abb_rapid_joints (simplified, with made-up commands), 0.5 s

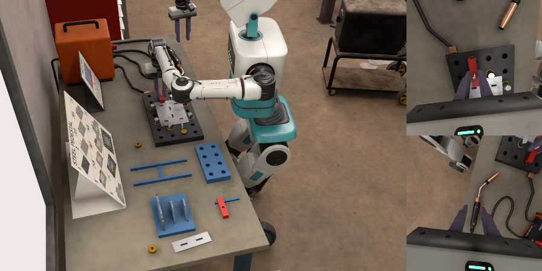R joints 116 77 -90 120 -71 109 -62, 338 -345 179, 0 0 -100, 95 33 0, 40. L joints 87 2 -83 78 86 -96 -4, 453 -52 53, 0 0 -100, -98 -18 0, 22. Torso joints 311. Base. Camera 401 1652 1308, -6 -75 -66, -100 7 2
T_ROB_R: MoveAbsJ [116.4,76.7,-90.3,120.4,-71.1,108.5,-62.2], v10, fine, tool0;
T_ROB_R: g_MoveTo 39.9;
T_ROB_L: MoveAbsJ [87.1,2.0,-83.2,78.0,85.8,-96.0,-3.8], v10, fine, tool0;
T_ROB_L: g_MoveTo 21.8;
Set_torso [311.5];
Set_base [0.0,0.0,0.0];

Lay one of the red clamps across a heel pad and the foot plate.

T_ROB_L: MoveAbsJ [86.8,2.0,-83.4,78.0,85.5,-95.7,-3.8], v10, fine, tool0;
T_ROB_L: g_MoveTo 39.8;
